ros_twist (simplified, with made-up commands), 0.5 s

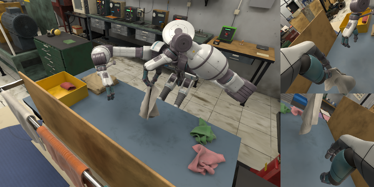R 783 -159 190, 5 9 -99, 51 86 10, 49, tips 21 23 153, 30 93 155, 6 93 155. L 728 127 392, 0 0 -100, -77 63 0, 0, tips 23 -50 152, 30 -70 154, 6 -66 153. Base. Camera 1312 462 825, -65 -45 -61, -60 80 5

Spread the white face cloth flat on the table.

right_twist: {linear: {x: 0.000, y: 0.000, z: 0.000}, angular: {x: 0.00, y: 0.00, z: 0.00}}
right_gripper: {position: 0.049}
right_thumb: {thumb_x: 0.000, thumb_y: 0.000, thumb_z: 0.000}
right_index: {index_x: 0.000, index_y: 0.000, index_z: 0.000}
right_middle: {middle_x: 0.000, middle_y: 0.000, middle_z: 0.000}
left_twist: {linear: {x: -0.105, y: -0.105, z: -0.036}, angular: {x: 0.00, y: 0.00, z: 0.00}}
left_gripper: {position: 0.000}
left_thumb: {thumb_x: 0.000, thumb_y: 0.000, thumb_z: 0.000}
left_index: {index_x: 0.000, index_y: 0.000, index_z: 0.000}
left_middle: {middle_x: 0.000, middle_y: 0.000, middle_z: 0.000}
cmd_vel: {linear: {x: 0.000, y: 0.000}, angular: {z: 0.000}}
